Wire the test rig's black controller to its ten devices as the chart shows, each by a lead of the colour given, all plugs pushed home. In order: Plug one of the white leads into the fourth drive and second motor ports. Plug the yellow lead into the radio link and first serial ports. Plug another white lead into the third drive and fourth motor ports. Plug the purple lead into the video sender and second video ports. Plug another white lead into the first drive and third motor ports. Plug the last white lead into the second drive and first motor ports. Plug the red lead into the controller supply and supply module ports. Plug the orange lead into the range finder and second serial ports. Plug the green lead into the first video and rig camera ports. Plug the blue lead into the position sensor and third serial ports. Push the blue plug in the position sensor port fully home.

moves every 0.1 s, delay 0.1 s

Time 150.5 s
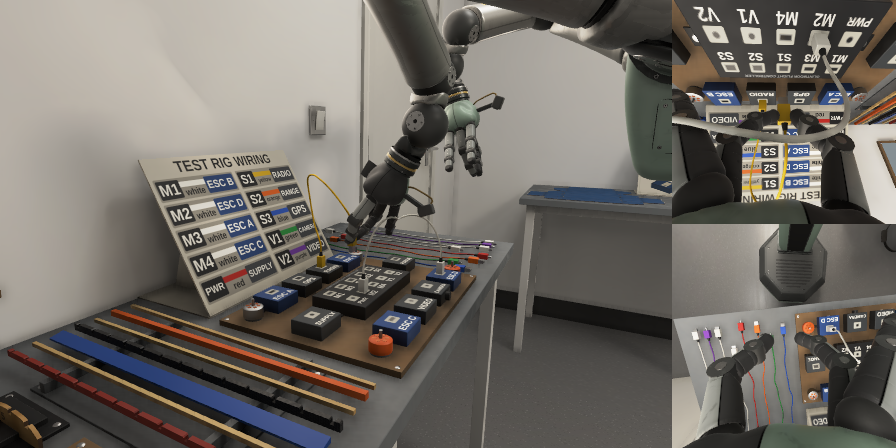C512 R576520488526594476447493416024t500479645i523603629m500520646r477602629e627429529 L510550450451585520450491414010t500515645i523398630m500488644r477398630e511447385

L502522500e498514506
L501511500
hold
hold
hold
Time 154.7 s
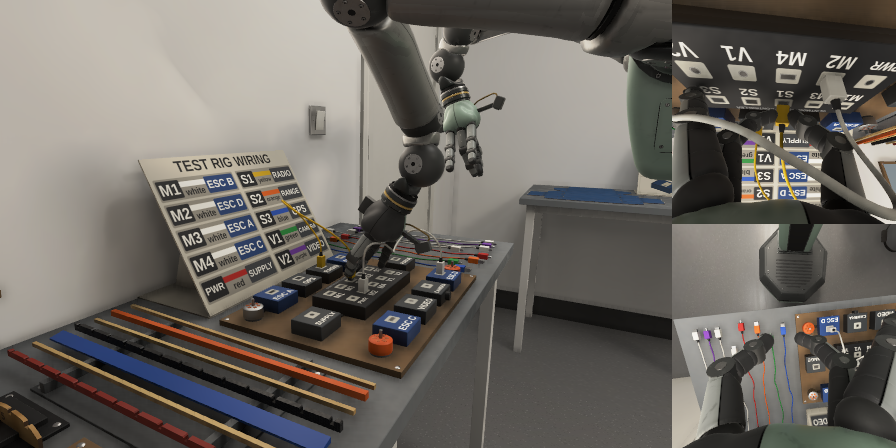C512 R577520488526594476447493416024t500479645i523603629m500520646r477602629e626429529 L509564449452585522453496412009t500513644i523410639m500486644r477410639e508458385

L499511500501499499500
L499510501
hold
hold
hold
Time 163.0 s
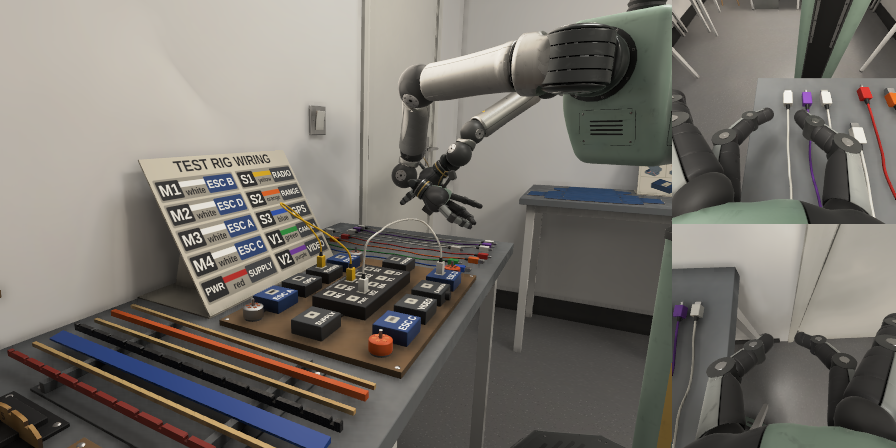C512 R563559620438567541550493587024t500479645i523603629m500520646r477602629e668464604 L596565554574553459448508415024t500521645i523398629m500480646r477397629e552475518

hold
L500500499
hold
hold
hold
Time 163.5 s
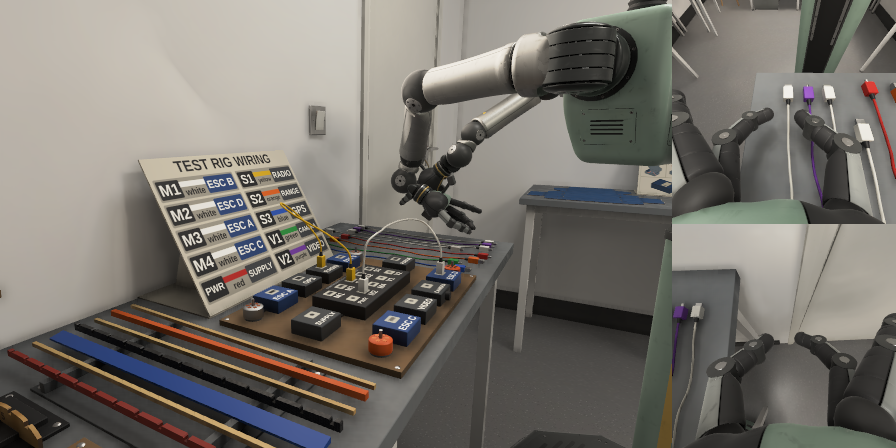C512 R563559620438567541550493587024t500479645i523603629m500520646r477602629e668464605 L596568554574553459448507415024t500521645i523398629m500480646r477397629e554477519

hold
hold
hold
L501498498
R500498498
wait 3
L510503493501499500500
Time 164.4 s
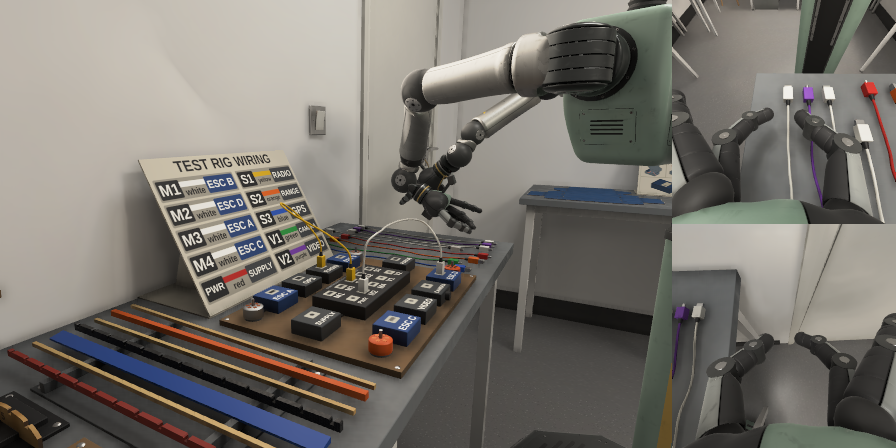C512 R562558619438566541550493587024t500479645i523603629m500520646r477602629e668464604 L596568554574553459448507415024t500521645i523398629m500480646r477397629e553477519

L519507486501497500500
L522508483500497500500
L520507486500498500500
L515508491
L508507496500499500500
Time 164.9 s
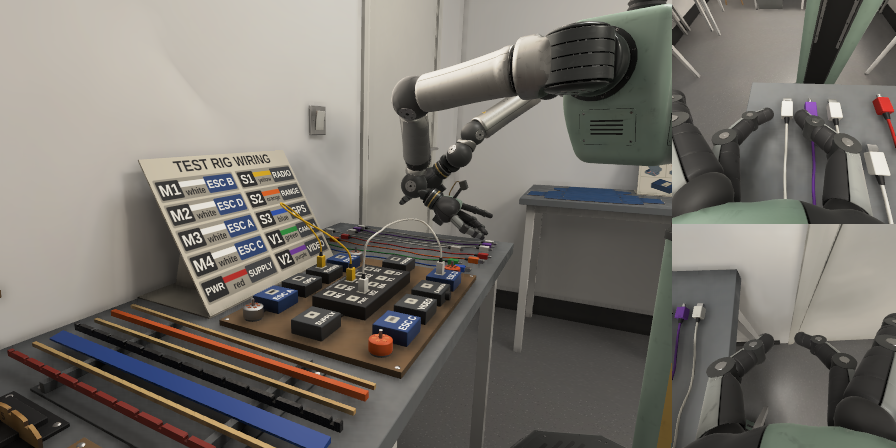C512 R562558619438566541550493587024t500479645i523603629m500520646r477602629e668464604 L605572548576553461451507413024t500521645i523398629m500480646r477397629e546483512

L505504501
L504501504
L503500502
R501499499 L501501498
L499503497
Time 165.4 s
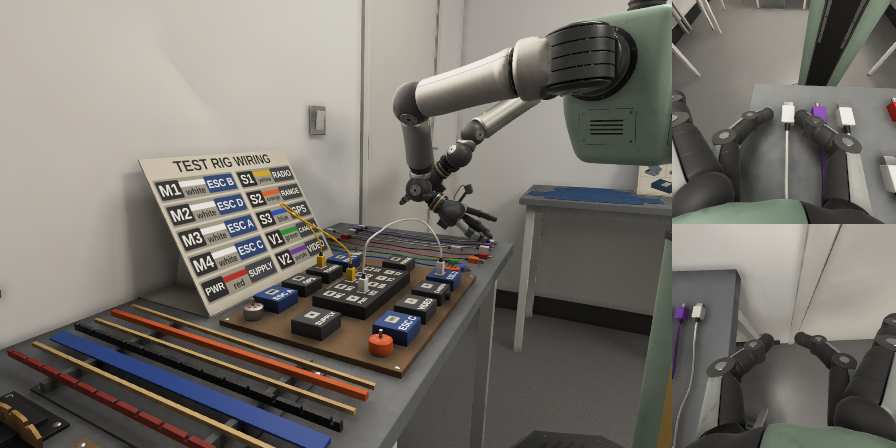C512 R562558619438567541550493587024t500479645i523603629m500520646r477602629e668464604 L607574549576553462451507413024t500521645i523398629m500480646r477397629e547485513

L499505498
hold
hold
L501500499
hold
hold
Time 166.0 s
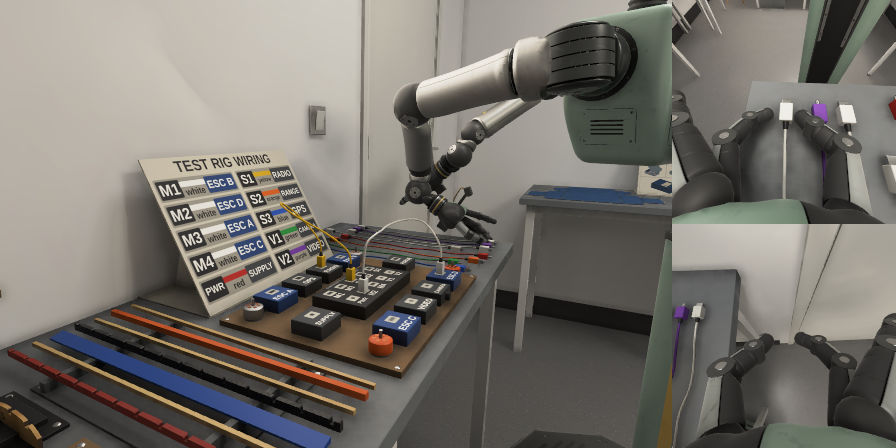C512 R563558619438566541550493587024t500479645i523603629m500520646r477602629e668464604 L607575548576553462451507413024t500521645i523398629m500480646r477397629e548485513

Lt500501500m500513497
Lt500492500m500516494
Lt500480496m500516494
Lm500515492
Lm500515492
Lt500486495m500518491
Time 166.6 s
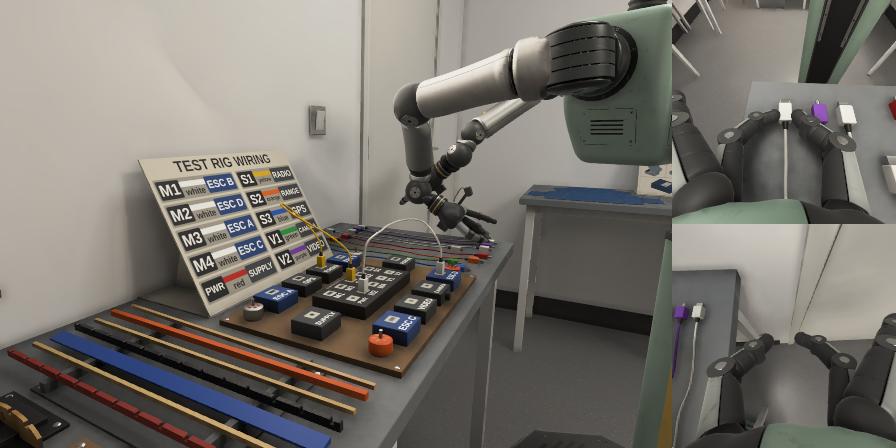C512 R563558619438567541550493587024t500479645i523603629m500520646r477602629e668464604 L607575548576553462451507413010t500516646i523398629m500488644r477397629e548485513

Lt500487495
hold
hold
L499496498501500501500
L498490497502500502500
L496484494504499506500
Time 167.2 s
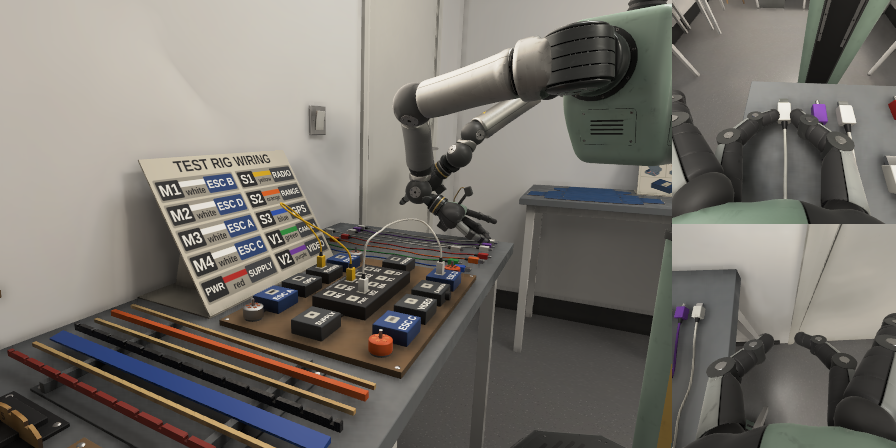C512 R563558619438567541550493587024t500479645i523603629m500520646r477602629e668464604 L606575548575553462451507413010t500516646i523398629m500488644r477397629e547485513

R500499499 L493480491505499510500e480477481
R496499497 L490476488508499514500
R491500494501500501500 L489475485511499518500
R482503488502500502500 L488477485512498522500
R474504482502500503500 L488481486513498523500
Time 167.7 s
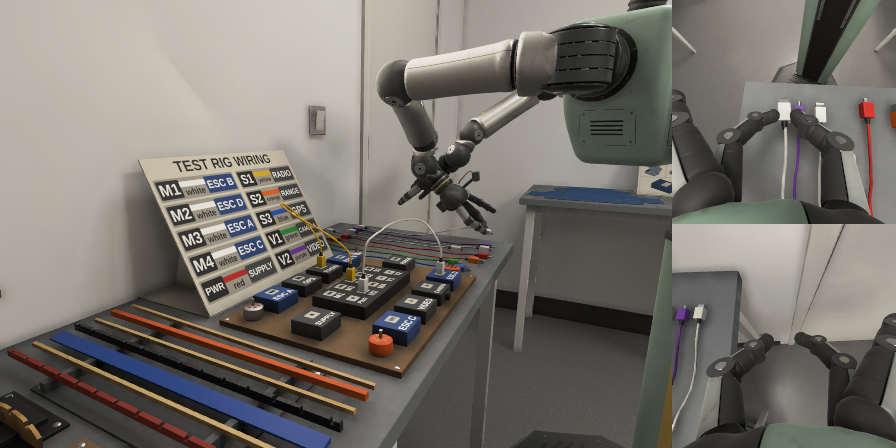C512 R561559619437566541550493587024t500479645i523603629m500520646r477602629e666465604 L602565544562573471451508413010t500516646i523398629m500488644r477397629e535472500

R469505474502500505500 L489486488513499522500
R467507466503500506500 L490492489512499523500e499474493
R470508460504500505500 L492498492512498523500
R475507456503500505500 L494502495513498523500
R483508459502500505500 L495507496512498523500
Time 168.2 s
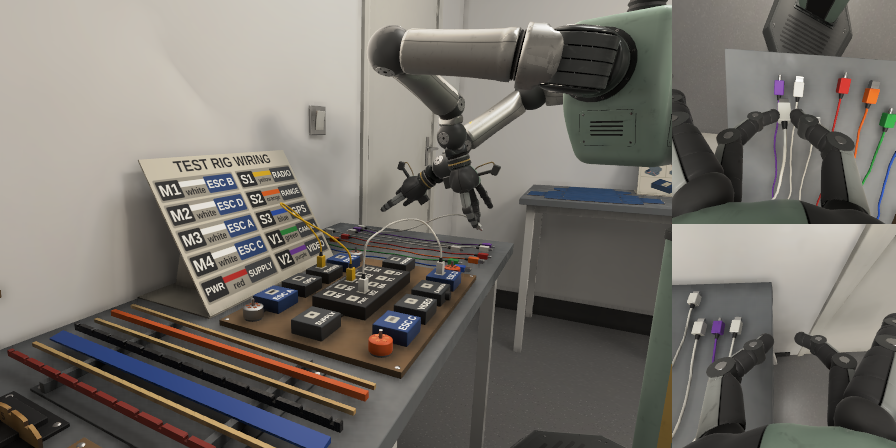C512 R544562604432559544550492586024t500479645i523603629m500520646r477602629e651473596 L594559538526596494451508413010t500516646i523398629m500488644r477397629e531458492

R489510464502500504500 L496510498511499522500
R494510475502500503500 L497510500510499518500
R497509485 L498509501508499514500
R499505492 L499506500505499509500
hold
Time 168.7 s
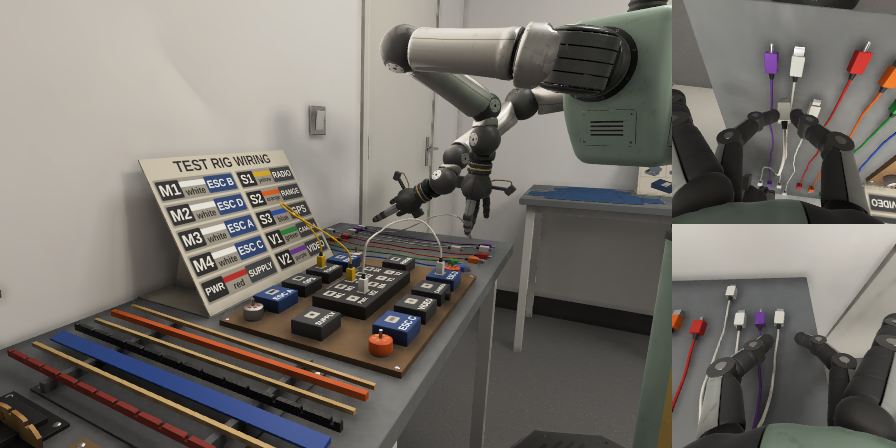C512 R537568587429553546550492586024t500479645i523603629m500520646r477602629e642481588 L591564538489598515451508413010t500516646i523398629m500488644r477397629e541457506

R501499500
hold
R501499500
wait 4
R501499500 L502499500
hold
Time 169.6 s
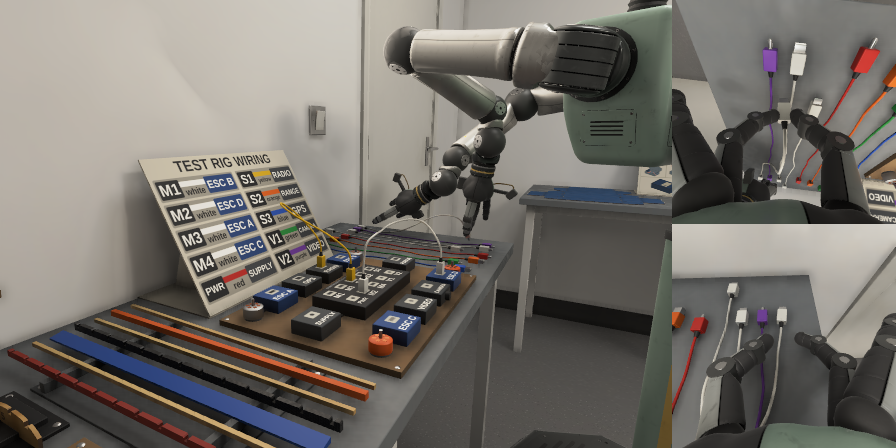C512 R537568587429553546550492586024t500479645i523603629m500520646r477602629e642481588 L591565538488598515451508413010t500516646i523398629m500488644r477397629e541457506

hold
R502499500
hold
R499500501500501500500
R491502505500503500500
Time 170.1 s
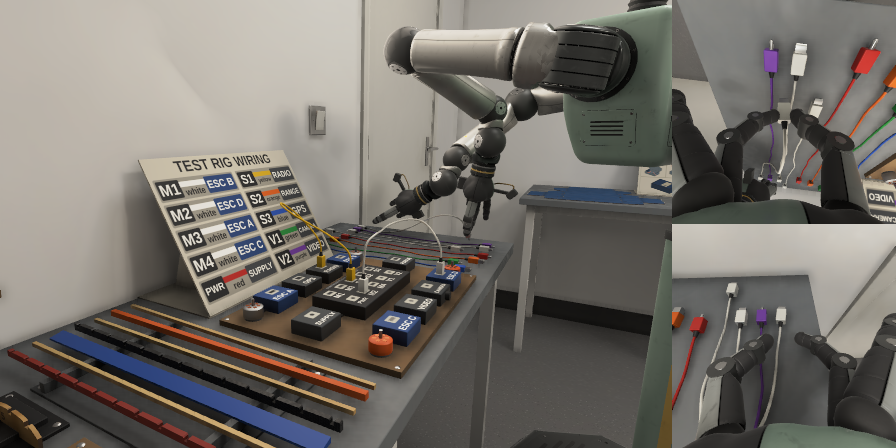C512 R537568587429553546550492586024t500479645i523603629m500520646r477602629e642481588 L591565539488598515451508413010t500516646i523398629m500488644r477397629e541457506

R483505510500505501500
R479506513500507501500
R480506512500506500500
R487507508500504500500
R495506504
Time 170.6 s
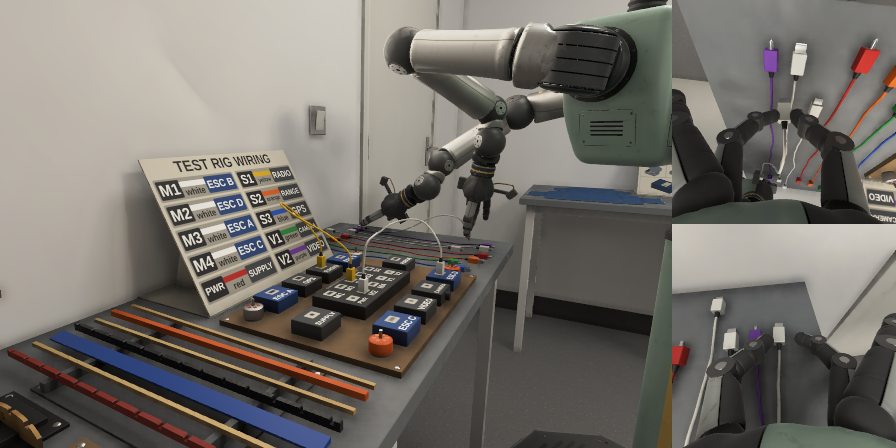C512 R528572594434553553558493581024t500479645i523603629m500520646r477602629e636487581 L591565538488598515451508413010t500516646i523398629m500488644r477397629e541457506

R502504503
R504500504
R505499505
R505499505
R503500501
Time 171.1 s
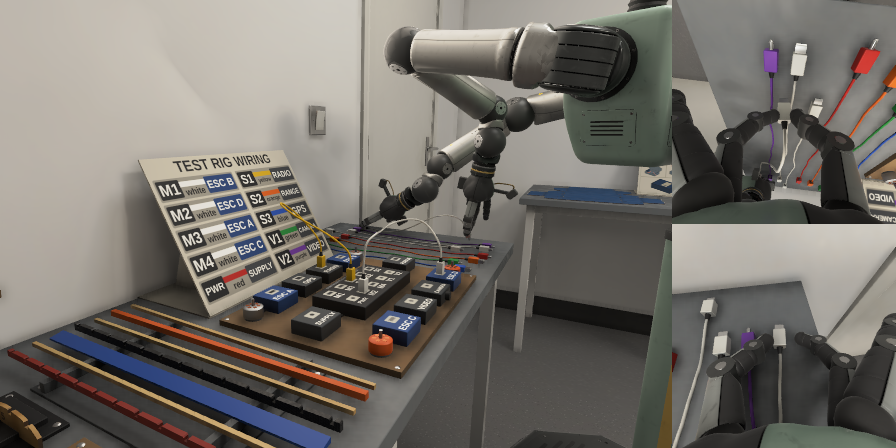C512 R528573596434553553559493580024t500479645i523603629m500520646r477602629e636489580 L591565538488598515451508413010t500516646i523398629m500488644r477397629e541457506

R500501498
R499504497
R500505498
R501503499
hold
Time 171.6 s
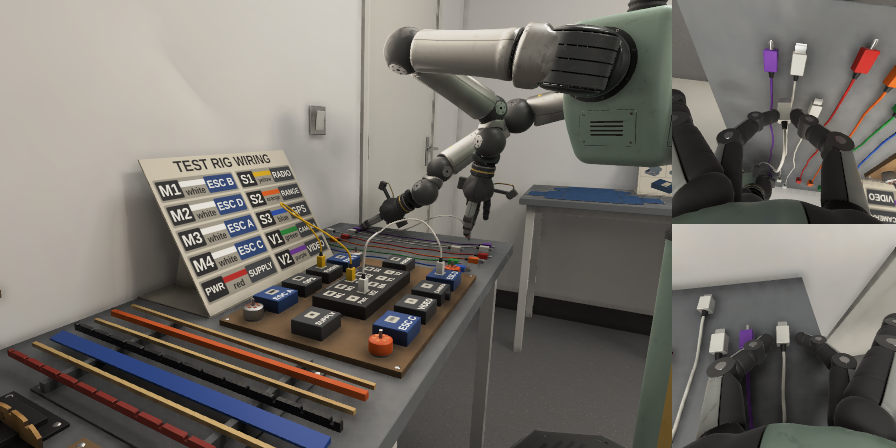C512 R528575595434553553559493580024t500479645i523603629m500520646r477602629e636490579 L591565538488598515451508413010t500516646i523398629m500488644r477397629e541457506

hold
hold
Rt500499501
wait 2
Rt500499500m500487497
Rt500509500m500484494
Rt500521495m500484494
Rm500485492
Rt500518494
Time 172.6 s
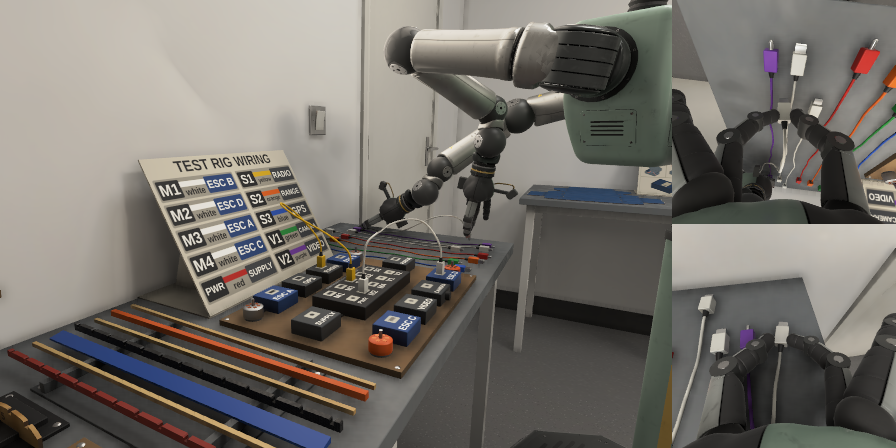C512 R528575595434552553559493580011t500482646i523603629m500511643r477602629e636490579 L591565538488598515451508413010t500516646i523398629m500488644r477397629e541457506

Rt500514494m500482491
hold
hold
hold
hold
R503496500500500498500 L501498501
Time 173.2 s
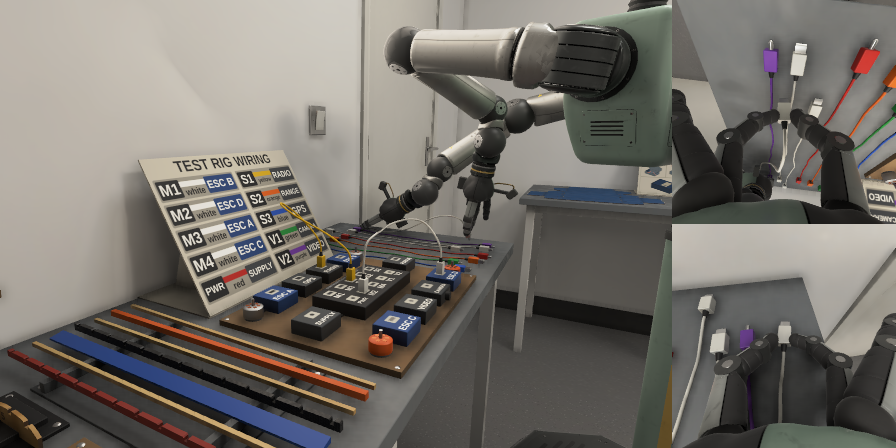C512 R528575595434553553559493580011t500485645i523603629m500513644r477602629e636490579 L591565538488598515451508413010t500516646i523398629m500488644r477397629e541457506

R504492501498500496500 L500497501
R504487503495501493500 L500495501e499494498
R506483505492501489500 L500494501500501500500
R508481507489501484500 L501492501
R510482509487502481500 L502491501
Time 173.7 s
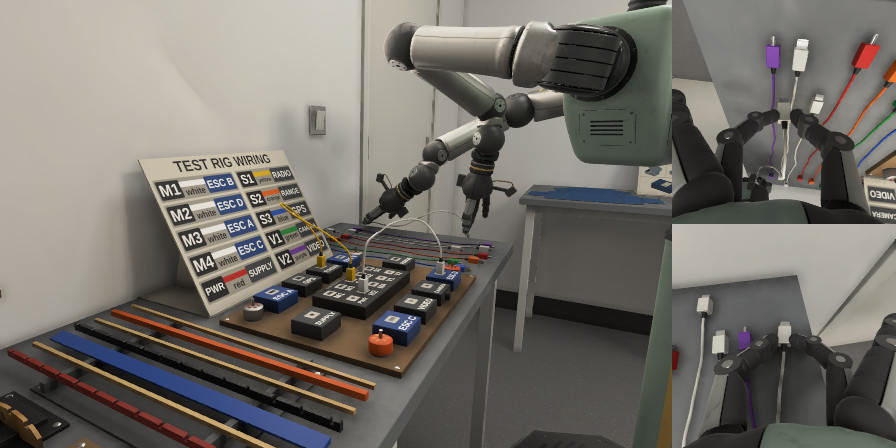C512 R530569597445569547559492581011t500485645i523603629m500513644r477602629e636484581 L591562539488598516450508414010t500516646i523398629m500488644r477397629e541454506

R513482508487502481500 L503490502500501501500
R518481505487502482500 L504490502500502501500
R526480502489503485500 L505489502500502501500
R534479499492503489500 L506489502500502501500
R541479496495503492500 L506489502
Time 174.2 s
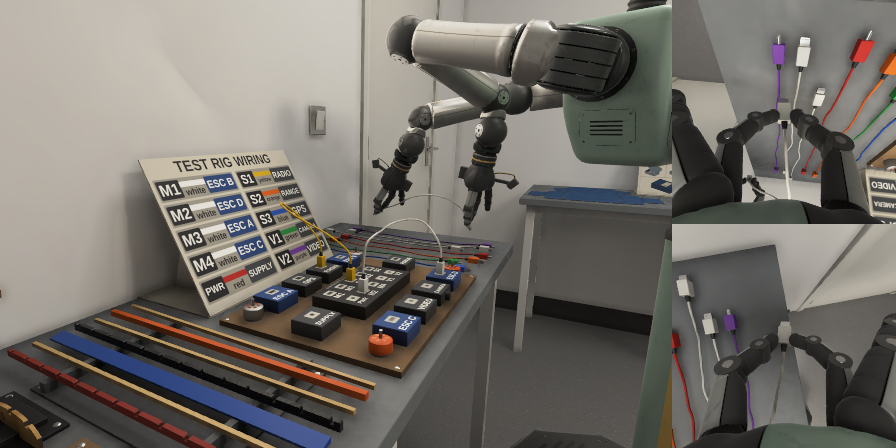C512 R540561599468589532560493580011t500485645i523603629m500513644r477602629e634477580 L592557540487598516448507415010t500516646i523398629m500488644r477397629e543451506

R546478494496503494500 L506488503500502501500
R548478493496503495500 L507486504501503502500
R548477493495504495500e523474520 L507483504501505503500
R548477494494506494500e521462514 L507476507501509504500e512475502
R548477494493507492500e519458509 L506469510502513505500e517461498
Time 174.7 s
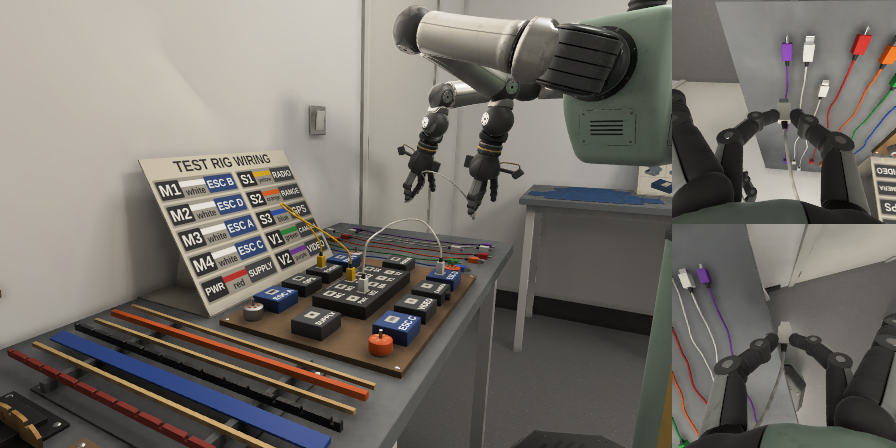C512 R564549596479594526565494576011t500485645i523603629m500513644r477602629e647466593 L595550543485597518442506419010t500516646i523398629m500488644r477397629e546446508

R548477494491508491500e519459505 L505464514504517507500e518459495
R547476495489510490500e519459502 L503462515505521509500
R546476497487512489500e519461499 L500464515505523510500
R544475498485513488500e519465498 L497467516507524509500
R543476499483514488500e519468497 L495471516508524508500
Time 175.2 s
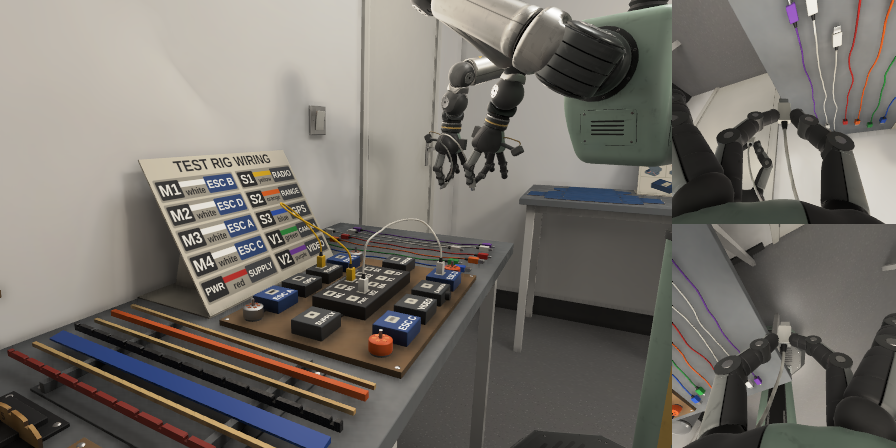C512 R590537593498600509577496564011t500485645i523603629m500513644r477602629e659443596 L596530551480592532416501446010t500516646i523398629m500488644r477397629e554427505

R541477499481515489500e519476499 L494474514508523508500
R538478500480516490500e519487503 L495478512507520507500
R535479501480516491500e517493504 L496483509506516505500
R532481502480515492500e515497505 L498490505504509503500
R528483502481514493500e513498504
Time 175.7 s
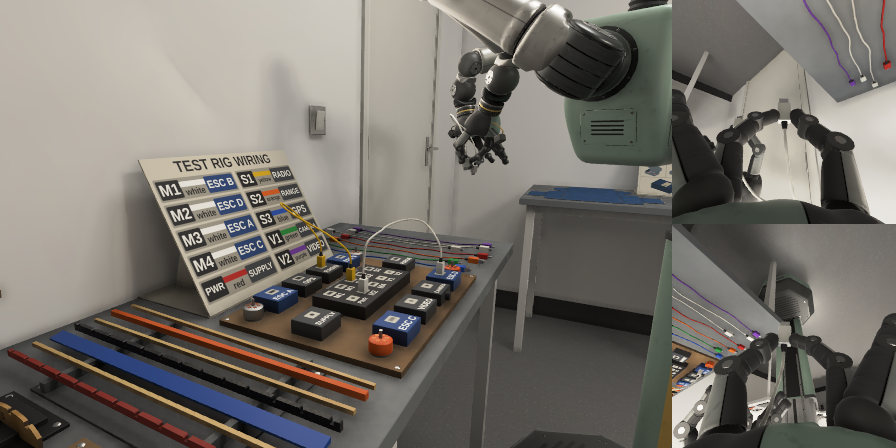C512 R610524592513595472591500540011t500485645i523603629m500513644r477602629e671432597 L593518558484585550402494479010t500516646i523398629m500488644r477397629e549422494

R525485501483512494500e509497502
R520488500487509495500e506498501
R511494500493505497500
R504498499
hold
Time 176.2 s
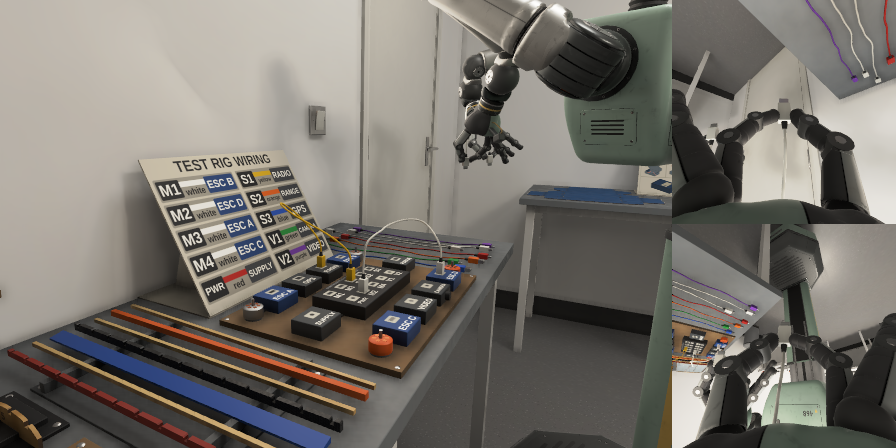C512 R620518592513585449597500524010t500485645i523603629m500513644r477602629e678431598 L594518559484585551402494480010t500516646i523398629m500488644r477397629e548421493

hold
hold
hold
hold
hold
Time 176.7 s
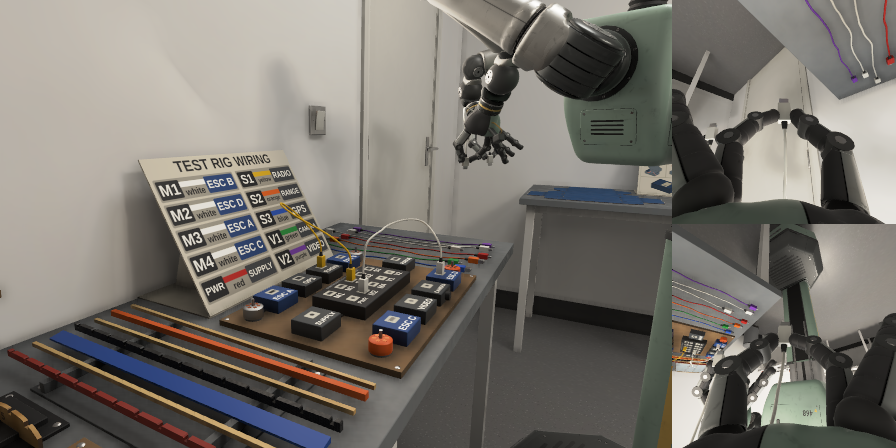C512 R620519592513585449597500525010t500485645i523603629m500513644r477602629e678431598 L594518558484585551402494480010t500516646i523398629m500488644r477397629e548422493

R500500498
hold
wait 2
B500502502
B499507510
B498514521
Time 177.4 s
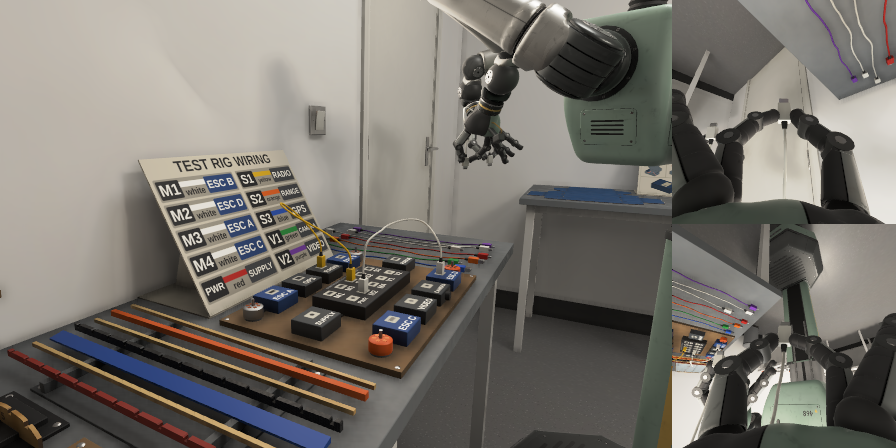C512 R620519592513585449597500525010t500485645i523603629m500513644r477602629e677431598 L593518558484585551402494480010t500516646i523398629m500488644r477397629e548422493

B497521532
B496528541
B495534551
B494540559
B493544566
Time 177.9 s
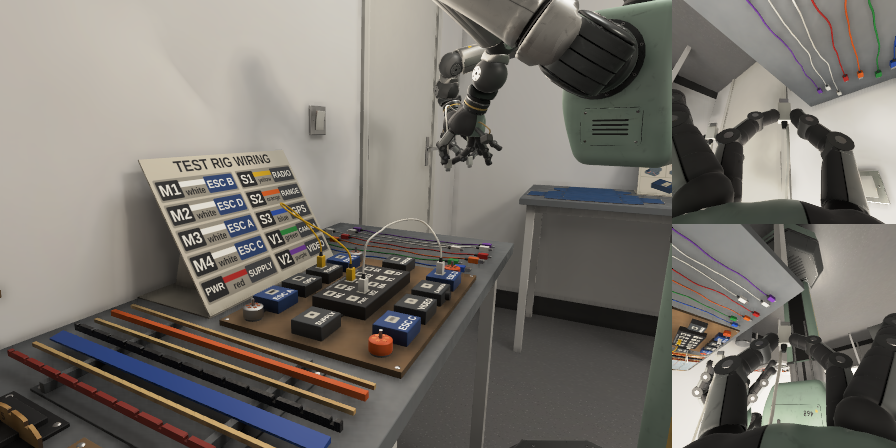C512 R596519575520585451593500537010t500485645i523603629m500513644r477602629e652431589 L574518539477585548406494467010t500516646i523398629m500488644r477397629e538422467

B492548572
B491549575
B490552579
B490552579
B491552579
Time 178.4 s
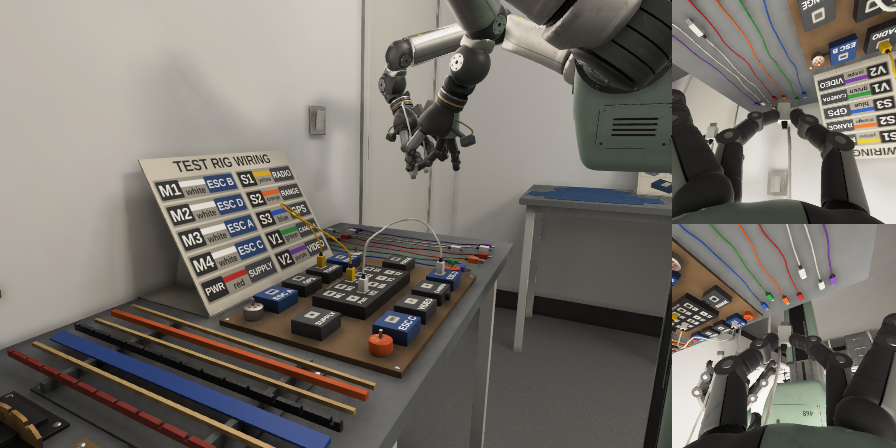C512 R555519533532585459579500561010t500485645i523603629m500513644r477602629e605431561 L544518492465585540418494443010t500516646i523398629m500488644r477397629e528421413

B491549575
B491548573
B493544566
B494539559
B495534551
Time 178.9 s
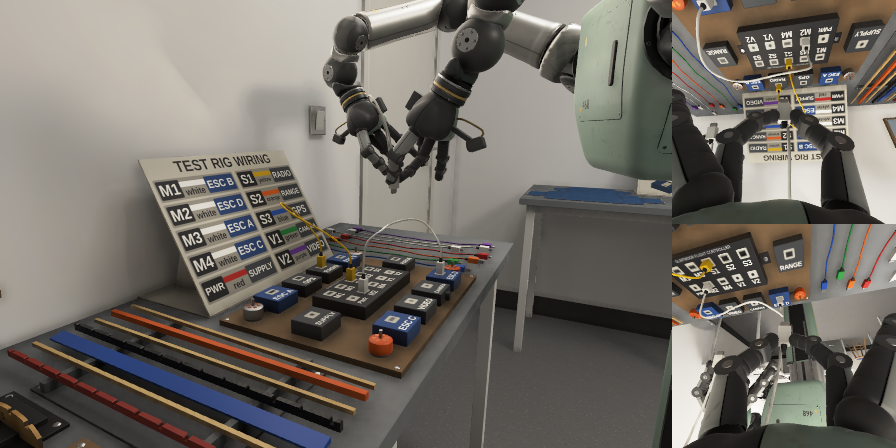C512 R526519478543585469559499581010t500485645i523603629m500513644r477602629e567431520 L527518436455585530437494422010t500516646i523398629m500488644r477397629e533421357

L501499503499500500500 B496528543
B497521532
B498514522
B499507511
hold
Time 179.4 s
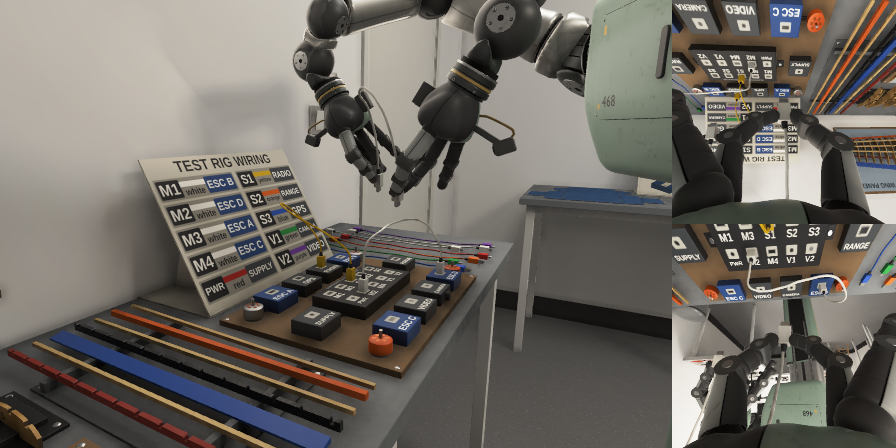C512 R518519447547585476547499588010t500485645i523603629m500513644r477602629e552431495 L524518405452585523449494414010t500516646i523398629m500488644r477397629e542421328

hold
hold
hold
hold
hold
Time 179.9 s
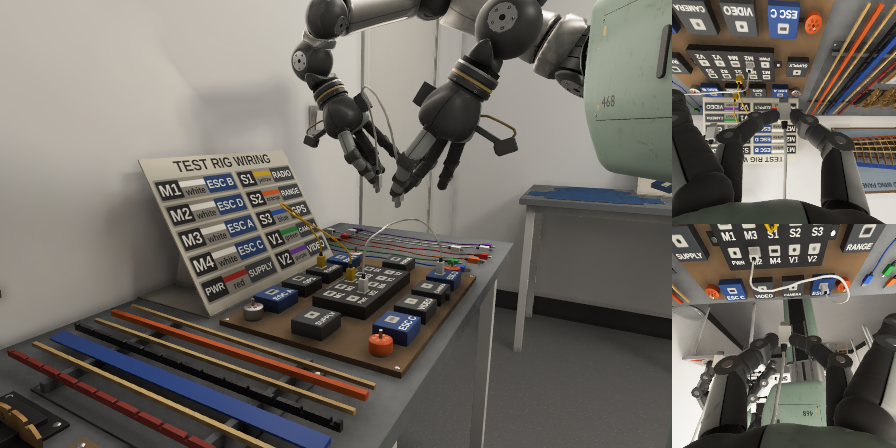C512 R518519447547585476546500589010t500485645i523603629m500513644r477602629e551431494 L524518405452585522450493414010t500516646i523398629m500488644r477397629e543421328

hold
hold
R501500500 L501501500
R500504498498501501500 L501512500
R498510495495502503500 L500525500500501500500
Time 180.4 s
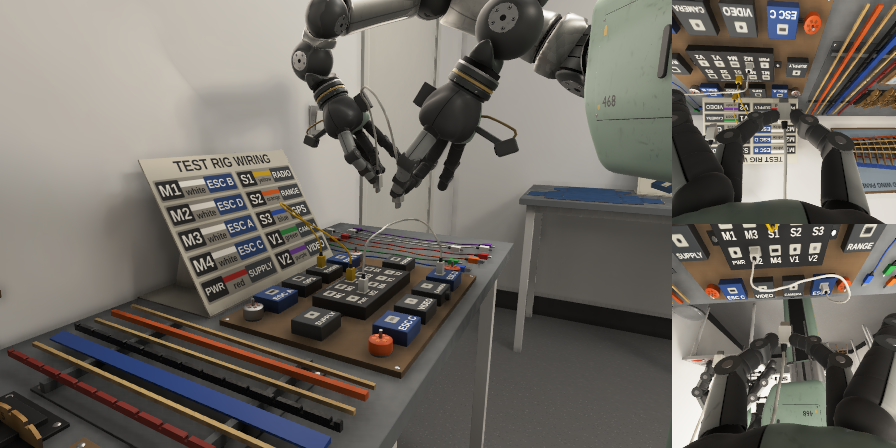C512 R517519447546585476546500589010t500485645i523603629m500513644r477602629e551431494 L524519405452585522450493414010t500516646i523398629m500488644r477397629e543422328

R498519495495503503500 L499536500
R498528497496503502500 L499544500500501500500e481531510
R500537498 L500548499e481536511
R501541498499500501500 L501547499501501501500e483537509
R501543499 L502543499e486535507
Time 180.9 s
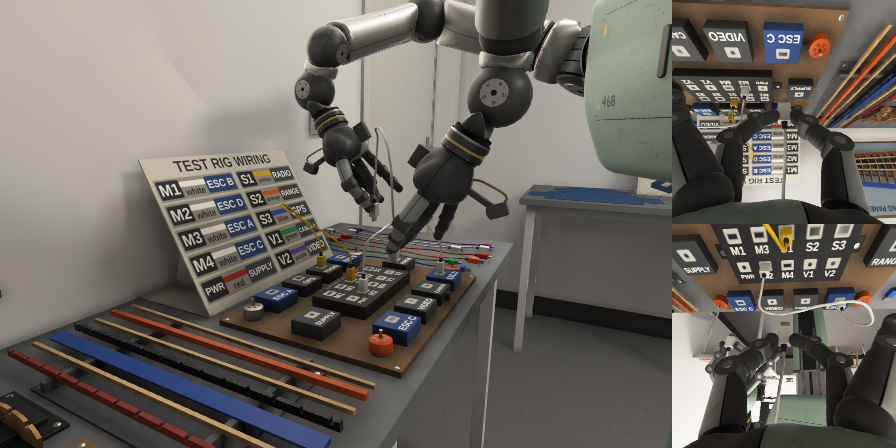C512 R516536445543585468549507587010t500485645i523603629m500513644r477602629e549444501 L523544405452585523448494415010t500516646i523398629m500488644r477397629e532440334

R502542499 L501537499
R502538499 L501528499
R501533500 L501520499
R501525499 L502509500
R502517499 L502502499
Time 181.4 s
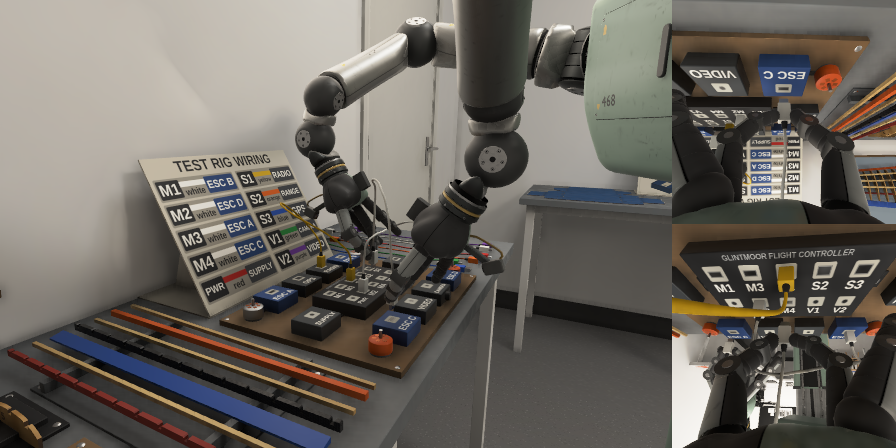C512 R516555445543585468549507587010t500485645i523603629m500513644r477602629e546454500 L523558405452585523448493415010t500516646i523398629m500488644r477397629e529451336

R501508500
R501502500
L501499500
hold
hold
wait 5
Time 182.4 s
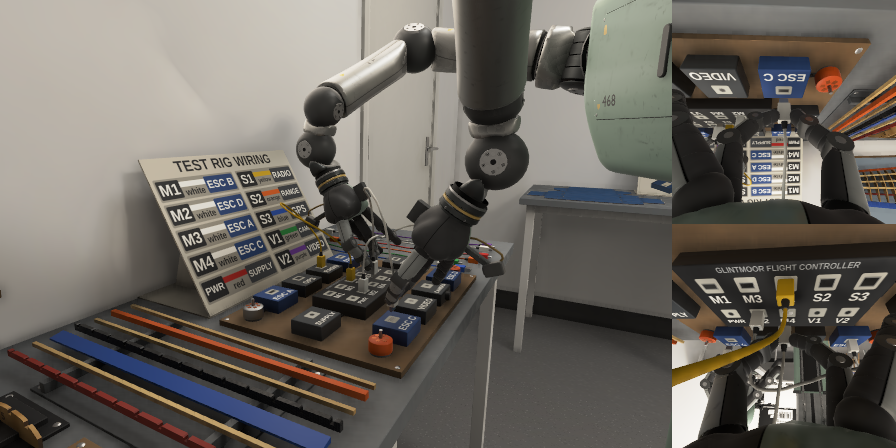C512 R516558445542585468549508587010t500485645i523603629m500513644r477602629e545457500 L524558405452584523448494415010t500516646i523398629m500488644r477397629e529452336

hold
R501498499 L501499499
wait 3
R501503500 L501502499499500500500
R501506501500499500500 L501506500
R501507501 L501507500
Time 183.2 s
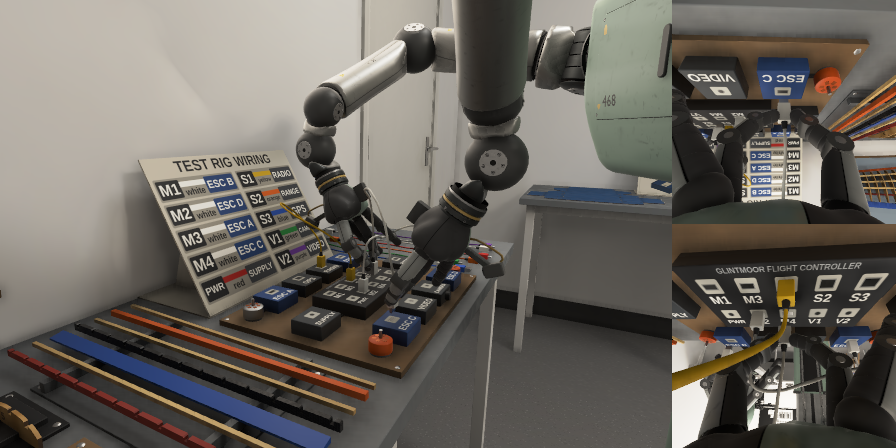C512 R516559445542585469549508587010t500485645i523603629m500513644r477602629e545457500 L523559405452585523448493415010t500516646i523398629m500488644r477397629e529452337

R501506501 L501506500
R501504500 L501504500
R502503499 L501503500
R502503499 L501503499
R502503500 L501503499
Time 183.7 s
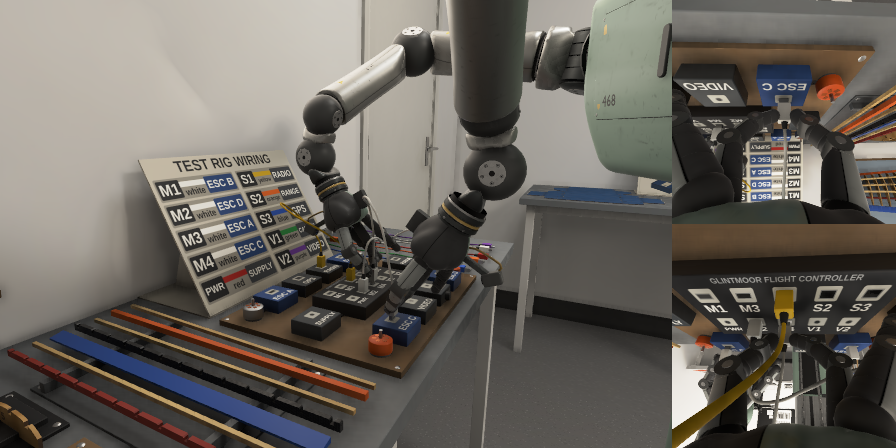C512 R516562445542585469549508587010t500485645i523603629m500513644r477602629e544459499 L523562405452585522448493415010t500516646i523398629m500488644r477397629e528455337

hold
R501502499 L500502500
hold
hold
hold
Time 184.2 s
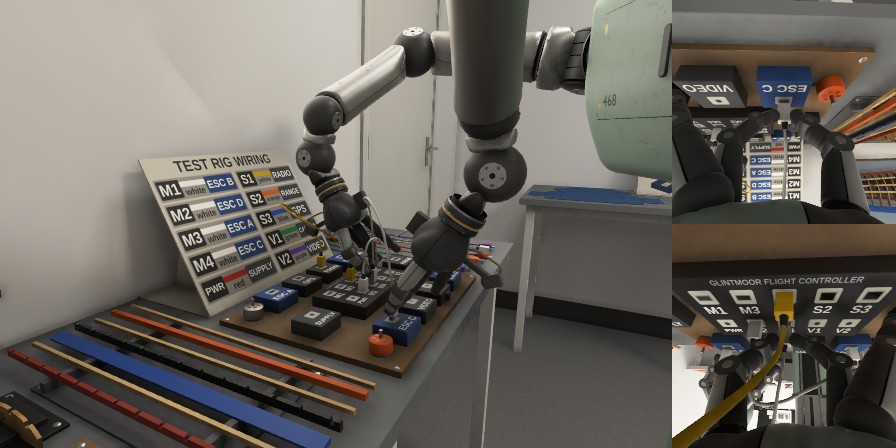C512 R516562445542585469549508587010t500486645i523603629m500513643r477602629e544459499 L523563405452585523448493415010t500516646i523398629m500488644r477397629e528455337

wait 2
Rt500511496i500498501m500491498r500499501 Lt500488495i500502502m500510497r500502502
R502502499t500521489i500496504m500476489r500496503 Lt500477489i500506505m500525488r500505504
Rt500530483i500494505m500464479r500493506 Lt500469482i500506505m500536477r500506505
Ri500494505m500463478r500494505 Lt500470483i500506505m500537476r500506505
R502503499i500494505r500494505 L500503499i500506505r500506505
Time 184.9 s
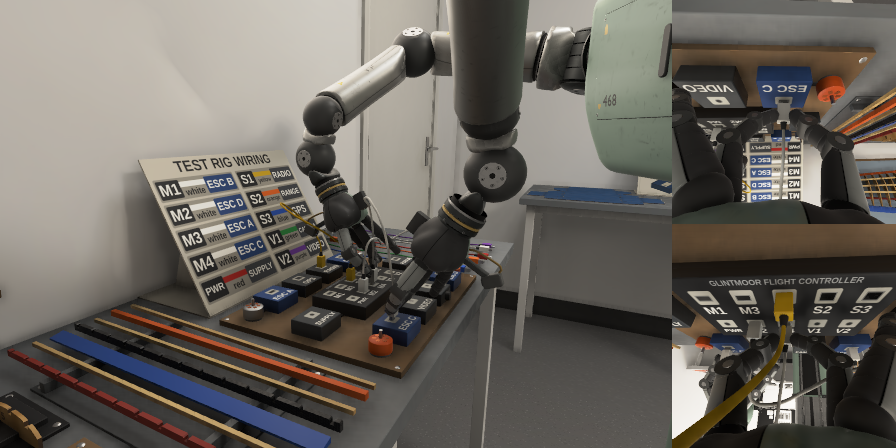C512 R516563445542585469549508587010t500487644i523599632m500514644r477599633e544459499 L523563405452585523448493415009t500514645i523402633m500487644r477402633e528455337

R502504499i500494505r500494505 L500504500t500472484i500507505r500506505
R502506499i500493505r500494504 L500506500i500507505r500507505
R503508498501500499500 L500508500501499499500i500506504m500538476e500503498
R503509498r500496502 L500509500i500506504m500537477e500504497
R503510499501500499500t500527484i500497502r500495503 L499509500r500502501
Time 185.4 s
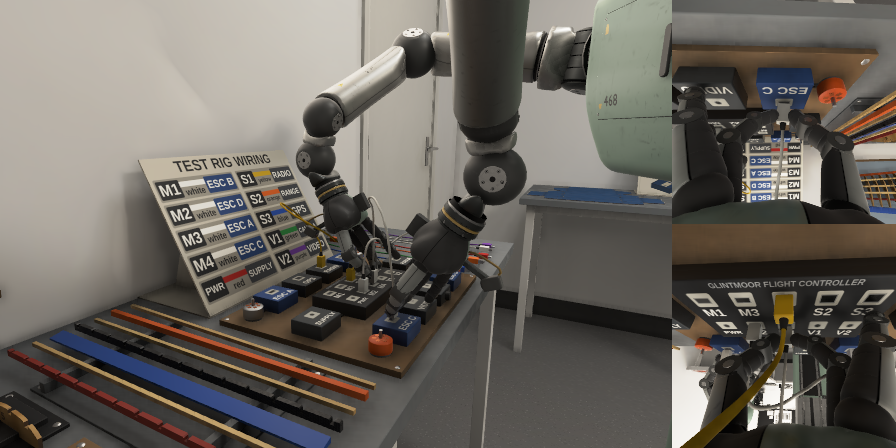C512 R516563445543585469549507587009t500488644i523589640m500514644r477590639e543460498 L523564405452584523448493415009t500513644i523411640m500487644r477410639e528456337

R502508499i500497502m500463478r500494503 L499508500i500504502r500503501
hold
Ri500498501r500496502 L500508501499500500500t500472484r500504502
Rr500495502 Li500507504r500506503
hold
